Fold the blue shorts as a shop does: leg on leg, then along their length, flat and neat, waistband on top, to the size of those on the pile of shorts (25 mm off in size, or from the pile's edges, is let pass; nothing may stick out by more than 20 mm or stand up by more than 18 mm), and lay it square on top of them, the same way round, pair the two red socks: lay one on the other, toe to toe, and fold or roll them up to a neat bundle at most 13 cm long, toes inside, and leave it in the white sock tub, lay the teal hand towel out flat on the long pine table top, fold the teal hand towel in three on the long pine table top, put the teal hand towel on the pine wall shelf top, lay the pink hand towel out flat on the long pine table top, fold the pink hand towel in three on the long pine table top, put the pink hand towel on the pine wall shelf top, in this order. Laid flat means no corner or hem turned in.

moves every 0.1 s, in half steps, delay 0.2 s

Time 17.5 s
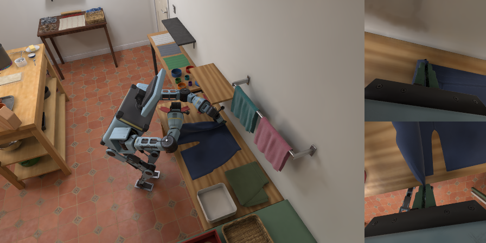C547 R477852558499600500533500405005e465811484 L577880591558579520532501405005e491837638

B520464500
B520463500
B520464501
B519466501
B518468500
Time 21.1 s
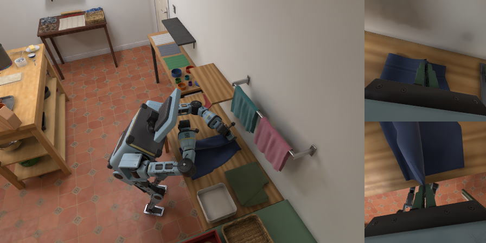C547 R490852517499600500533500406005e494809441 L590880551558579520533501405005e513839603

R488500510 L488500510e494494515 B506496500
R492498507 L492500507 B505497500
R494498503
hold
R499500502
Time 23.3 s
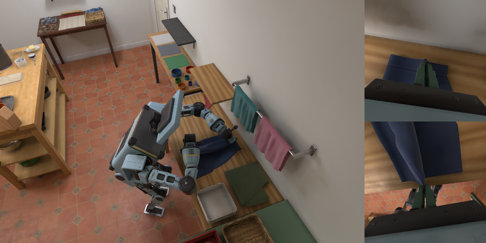C547 R496862499493598520532522408005e492824415 L591882549551579534532519407005e518837595

R511526470513500505500 L503506495512500504500
R510526472512500504500 L503506495512500504500
R509528473512500504500 L505506496511500506500
R508530472515500506500 L505506496510500507500
R507530474519502508500e464532456 L503508495511498508500
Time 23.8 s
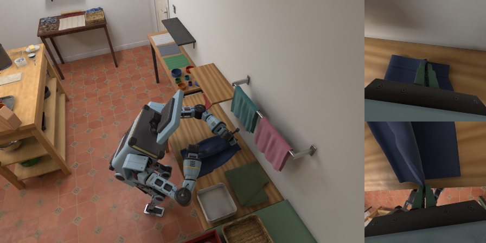C547 R499869492489594532531534411005e485833403 L592884548547578542531529410005e520837587

R508532477519500508500 L504510493513498509500
R508534477519500508500 L504510493513498509500
R507536479519500508500 L504510493513498509500
R504538480520500508500 L504512493513498509500
R503540481521500507500 L504514493513498509500
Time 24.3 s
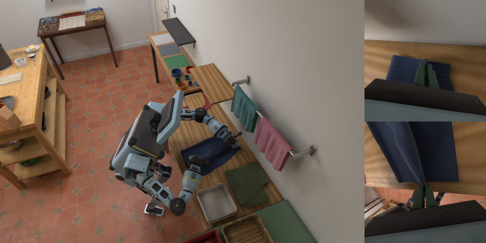C547 R500877486484587547528550418005e475843392 L593886546541576551530541414005e521838577

R505540482520500506500 L504514493513498509500
R504542484519500508500 L504514493511498508500
R503542486519500508500 L505512494511498508500
R502534488517500507500 L505510496510498507500
R500526491512500504500 L503508495509498505500
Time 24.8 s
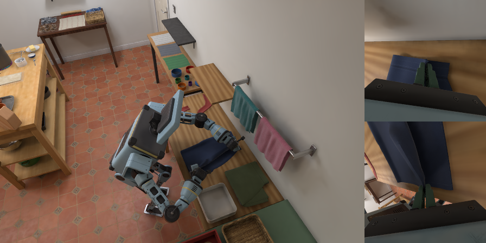C547 R501888482478575563524566429005e465854387 L594890544533573560528554420005e520839563

R498514495506500501500 L501506498505500503500
hold
R500500500
hold
hold
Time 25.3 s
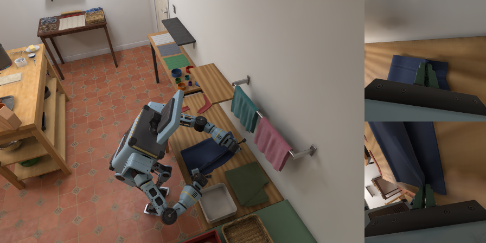C547 R502892480477571567523571433005e462857386 L595891543531571563527558423005e519840558

hold
R500500496 L501500498
R500500491
R499500488501500503500 L500500496
R499498488
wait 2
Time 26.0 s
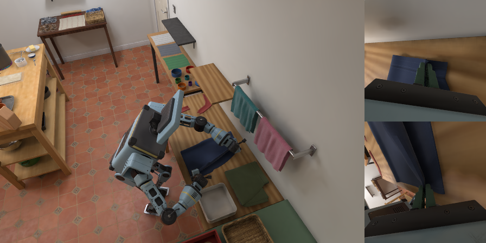C547 R502892479477570567522571433005e461856385 L595891543531571563527557423005e519840557

R501500498
hold
hold
R499500497498498499515 L501500498500500500514
R500498496498498499530 L501498498498500499529
R500498496 L502498496
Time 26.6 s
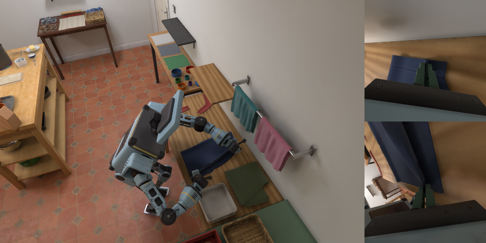C547 R502892478477571567523571433010e461856385 L595891543531571563527557423015e519840557

R502498496 L502498496
R503498495 L501498494
R503496490 L501496489
R506492485496500498500 L502494483498500499500
R508488477493500496504e500478491 L503492477497500496504
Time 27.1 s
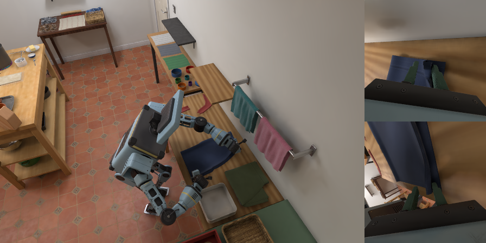C547 R502891476476571566523570433035e460856385 L595891541531571563527557422034e519840555

R510482472490500497500 L504486471494502495500
R512478468487500495505 L502482465492502494504
R511474470483500493500 L501480469489502492500
R509472475481500492503 L499480477487502491500
R507470483479500493500 L497480485484502492500
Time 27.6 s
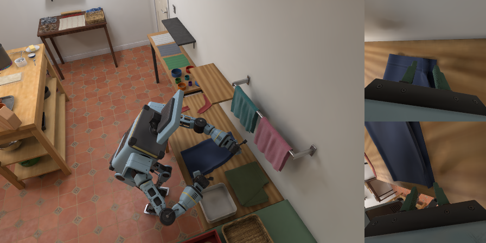C547 R505885468480580557527560425044e461849382 L596886533537574557529549418041e519838553

R507470488477500492500 L492478485482502491505e511486544
R506468489475500491500 L492476485482500491500e506480544
R506466489475500491505 L491474486482500491500e505486541
R506464492475500491500 L490474488482502491500
R506464497475500491500 L491474491482502491504
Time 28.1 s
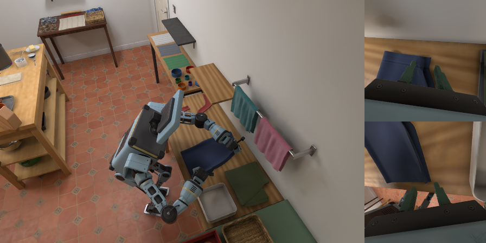C547 R507876464487592538530540413049e466841384 L593880529544579544531532411046e521834564

R505468498480500492500 L492478494484500492500
R503476499485500494500 L493482496488500493500
R501488498492500498500
hold
L500500500500500500500
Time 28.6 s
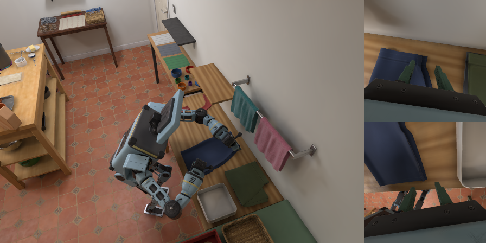C547 R508870464491597524532526409049e471834387 L592875528549580535532520408050e522833573

R500500500
hold
R501500503498500499494 L501500503500500500493
R497506510496500498500 L501502512497500501500
R492512519493500496482 L501506523493500501487
R490520528488500496500 L499510536490500502500
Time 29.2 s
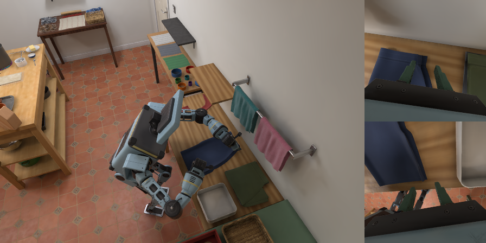C547 R507871465492597523532524408043e472834388 L592875528549581534532520407043e522833574

R489526535485500494488 L500514543488500501487
R489532535485502494500 L502518544487500500500
R489532533485502494491 L502520539487500500492
R489534530485500494500 L502524535487500502500e490508545
R490536528487500495500e525504534 L504526531487500502500
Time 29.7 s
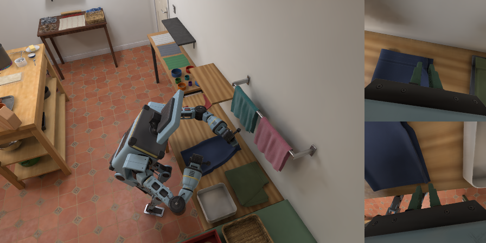C547 R504878473497599510532511406007e480835396 L592879539548584525532510406008e520837588

R489540526488500496500e522506532 L504532531488500501500
R490542524491500495500 L504540527491500500500
R493546517495500497500 L504542518494500499500
R498544508 L504540509496500500503
R499540502 L504534502498500499503
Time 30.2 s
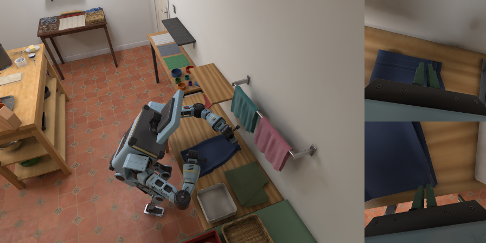C547 R502889480500600500533500405007e485838404 L593889546547587517532501405008e517841596

R500530500500500500500 L500526500500500500497
R501516498 L498512499
L500504500
R500500500 L500500500500500500497
hold
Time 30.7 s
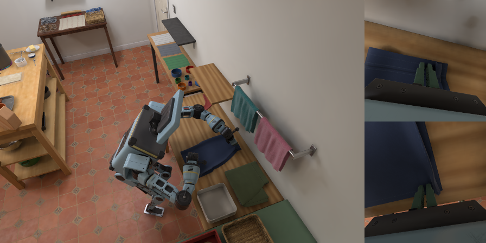C547 R502896480500600500532500405007e485842404 L593894547547587516532500405007e517844596

L500500500500500500508
hold
hold
hold
R500502500
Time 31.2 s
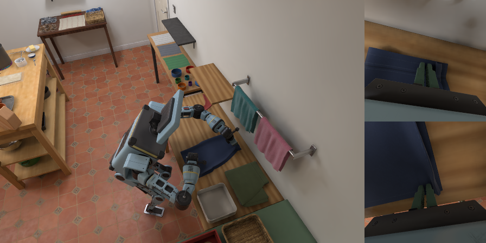C547 R502896480500600500532500405007e485842404 L593894547547587516532500405006e517844596

L502502501
R500502500 L502504501
R500502500500500500497
L502502501
R500502500500500500506 L502502501
L502504501
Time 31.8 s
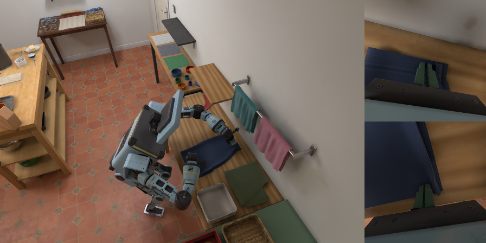C547 R502896480500600500532500405000e484842404 L594895547547587516532500405006e517844596

R500502500500500500507 L503504499500500500507
R502502496 L502502496
R503504495500500500506 L503502495500500500513
R504502493 L504502493
R502502492500500500506 L505502491500500500507
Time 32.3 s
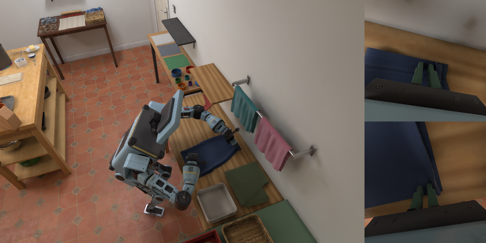C547 R502897479500600500533500405018e484842404 L594895546547587516532500405020e517844595

R502502492 L505502491
R503504495500500500506 L504502493500500500507
R503502495 L502504492
R504502493500500500506 L503504490500500500508
R504502493 L503502490
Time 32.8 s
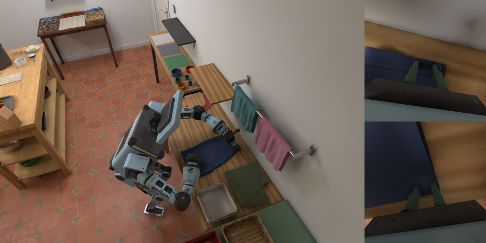C547 R502897478500600500533500405030e483842402 L595895544547587516532500405033e517844593

R502502492500500500506 L505502491500500500507
R502502492 L504504493
R504502493498500499506 L504504493500500500508
R504502493 L503502490
R504502493499500502506 L503502490500500500507
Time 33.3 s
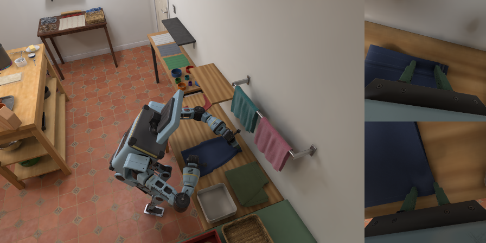C547 R503897476501600500533500405048e482842401 L596895542547587517533501405055e518844590

R502502492 L505504491
R503502495500500500500 L504504493
R502502496
L502504496
hold
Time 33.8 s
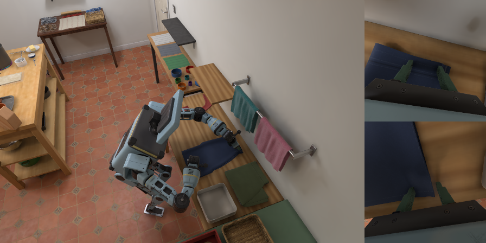C547 R504897474500600500533500405054e482842400 L596895541547586517533501406061e518844589

hold
hold
L500502500497500501500
L500502500496500500500
L501504498494502499500
L501504498494502499500
